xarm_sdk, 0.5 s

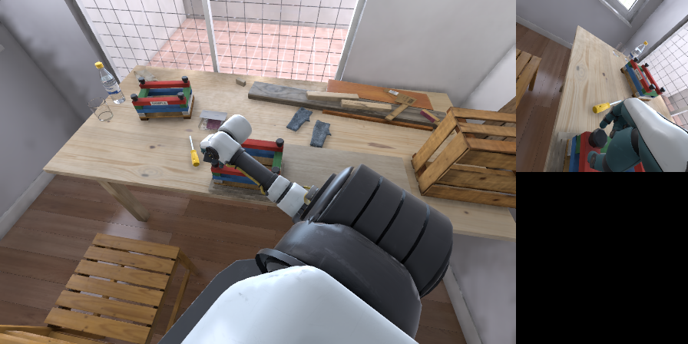R 478 -354 160, 0 -1 -100, 100 8 0, 26, tips 15 19 124, 15 75 126, 7 43 74, -10 40 65, -21 39 59. Base. Head -51 54. Camera 37 -62 793, 37 -45 -81, -77 -64 0
arm.set_servo_cartesian([478.2, -354.1, 160.4, 180.0, 0.7, 94.6])
arm.set_gripper_position(226)
arm.move_thumb(15.2, 18.7, 124.4)
arm.move_index(15.2, 75.3, 125.6)
arm.move_middle(6.6, 43.2, 73.9)
arm.move_ring(-9.8, 40.2, 65.5)
arm.move_little(-21.4, 39.0, 59.1)
base.move(0.0, 0.0, 0.0)
head.move(-50.6, 53.8)

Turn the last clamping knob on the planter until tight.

arm.set_servo_cartesian([478.4, -355.1, 159.6, 180.4, -0.3, 154.3])
arm.set_gripper_position(229)
arm.move_thumb(15.0, 19.0, 124.4)
arm.move_index(15.2, 74.8, 125.6)
arm.move_middle(6.6, 43.6, 73.6)
arm.move_ring(-9.8, 40.4, 65.8)
arm.move_little(-21.0, 39.2, 58.9)
base.move(0.0, 0.1, 0.0)
